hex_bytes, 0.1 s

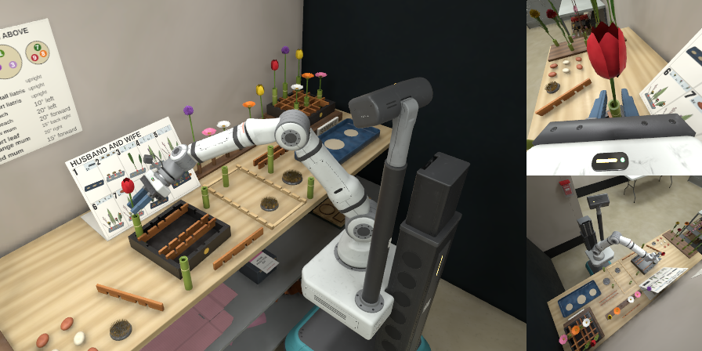R -433 865 1041, -72 51 -48, -54 3 84, 26. Base. Camera 1034, -1 58 81, 100 2 0

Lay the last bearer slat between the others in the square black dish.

7A180C7547E780180EC38800800800
